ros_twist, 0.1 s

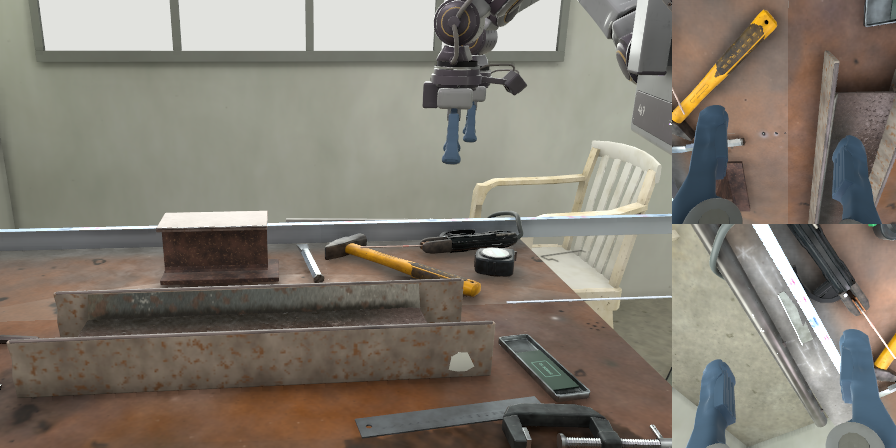R 333 -289 220, 0 0 -100, 0 100 0, 72. L 366 40 247, 0 0 -100, 0 100 0, 72. Base. Camera 368 959 423, 17 -94 -31, -98 -18 0

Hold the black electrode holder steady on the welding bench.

right_twist: {linear: {x: 0.000, y: 0.000, z: 0.000}, angular: {x: 0.00, y: 0.00, z: 0.00}}
right_gripper: {position: 0.072}
left_twist: {linear: {x: 0.000, y: 0.000, z: 0.000}, angular: {x: 0.00, y: 0.00, z: 0.00}}
left_gripper: {position: 0.072}
cmd_vel: {linear: {x: 0.078, y: -0.013}, angular: {z: -0.53}}
